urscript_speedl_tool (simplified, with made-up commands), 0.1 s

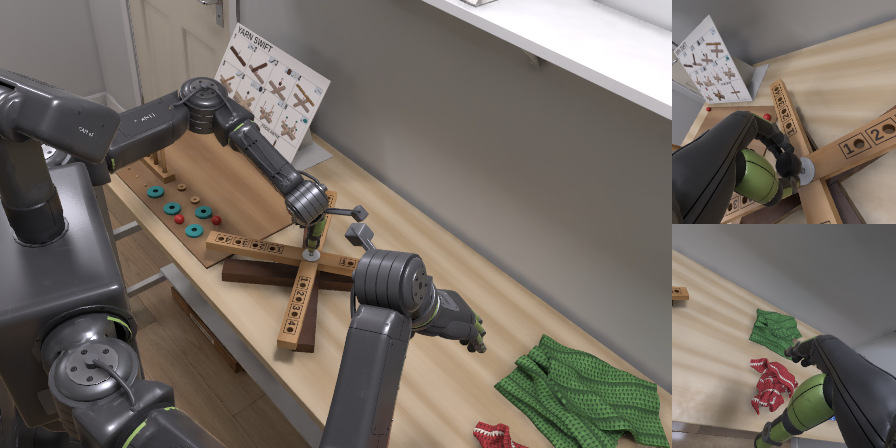R 188 657 480, 0 100 0, 89 0 45, 96, tips 15 -12 123, 21 106 124, 4 106 125, -13 107 122, -28 104 102. L 32 888 912, -1 100 0, -9 0 -100, 26, tips 15 -26 124, 24 -66 126, 6 -67 125, -10 -43 56, -22 -42 51. Base. Camera 1023, 6 67 74, 100 -9 0

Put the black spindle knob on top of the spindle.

right: speedl(in_tool([0.000, 0.000, 0.000, 0.00, 0.00, 0.00]), a=5)
right: rq_move(0)
right: set_thumb([0.000, 0.000, 0.000])
right: set_index([0.000, 0.000, 0.000])
right: set_middle([0.000, 0.000, 0.000])
right: set_ring([0.000, 0.000, 0.000])
right: set_little([0.000, 0.000, 0.000])
left: speedl(in_tool([0.000, -0.002, 0.028, 0.00, 0.00, 0.00]), a=5)
left: rq_move(226)
left: set_thumb([0.000, 0.000, 0.000])
left: set_index([0.000, 0.000, 0.000])
left: set_middle([0.000, 0.000, 0.000])
left: set_ring([0.000, 0.000, 0.000])
left: set_little([0.000, 0.000, 0.000])
set_base([0.000, 0.000, 0.00])
